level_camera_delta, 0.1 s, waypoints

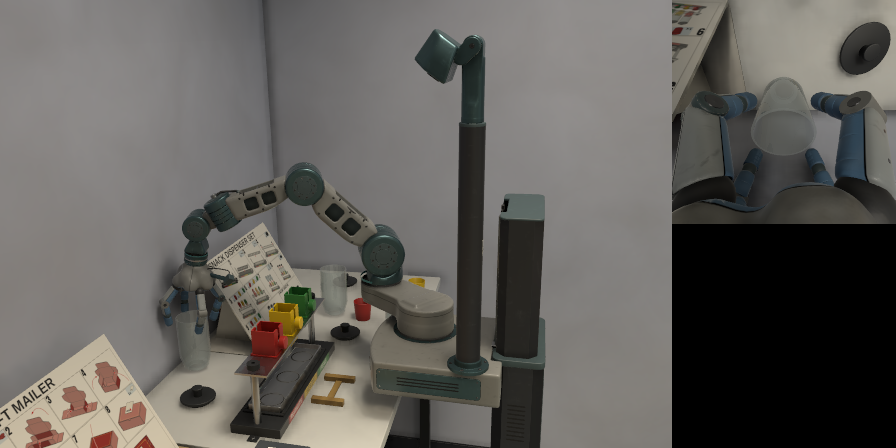R -410 703 1599, -17 98 5, -86 -13 -49, 99, tips 0 -59 158, 59 0 158, 0 59 158, -59 0 158. Base. Camera 851, -1 28 96, 100 4 0

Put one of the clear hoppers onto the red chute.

R500525500500499499501t500500500i500500500m500500500r500500500 B500500499
